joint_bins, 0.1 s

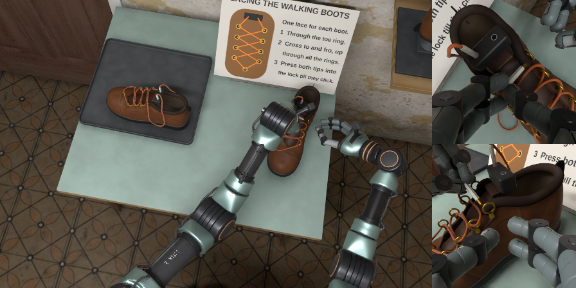R joints 65 2 40 62 -79 31, 767 -64 883, 33 85 -42, 89 -42 -15, 8, tips 0 -13 145, 12 12 147, -12 12 146. L joints 68 -19 57 -7 -92 53, 753 29 911, 52 -16 -84, -69 -66 -30, 0, tips 0 7 146, 12 -4 148, -12 -3 147. Torso joints 490. Base. Camera 133 41 2144, 34 13 -93, 38 -93 1

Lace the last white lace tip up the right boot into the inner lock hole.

131 127 123 127 128 125 15 128 128 128 128 128 128 128 128 128 129 129 127 130 128 131 0 128 128 128 128 128 128 128 128 128 128 128 128 128
